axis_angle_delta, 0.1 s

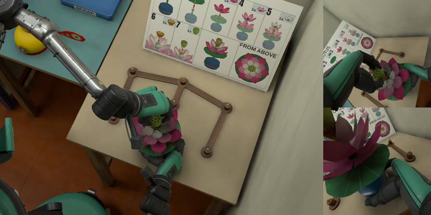R 441 245 28, -28 80 -53, 95 33 -1, 84, tips 16 -4 124, 24 95 126, 6 95 126, -10 43 56, -22 42 51. L 437 253 211, -2 -1 -100, -96 -27 2, 23, tips 14 -28 124, 24 -66 125, 6 -66 125, -10 -43 56, -22 -42 51. Base. Camera 378 -141 1343, 7 35 -93, 99 -17 1

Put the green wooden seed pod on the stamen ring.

right position: 0.0 0.0 -0.3; rotation: -0.83 -0.24 0.51 0.1; gripper: 7.0; thumb: -0.3 2.5 0.1; index: -0.1 -1.1 0.1; middle: 0.0 -1.1 0.0; ring: 0.0 -0.1 0.0; little: 0.1 0.0 0.0
left position: 0.0 0.1 -0.2; rotation: -0.01 -0.02 -1.00 26.4; gripper: 0.9; thumb: 0.2 -2.1 -0.7; index: -0.2 1.0 -0.3; middle: 0.0 1.0 -0.4; ring: 0.0 0.0 0.0; little: 0.1 0.1 0.1
base: 0.0 0.0 0.0
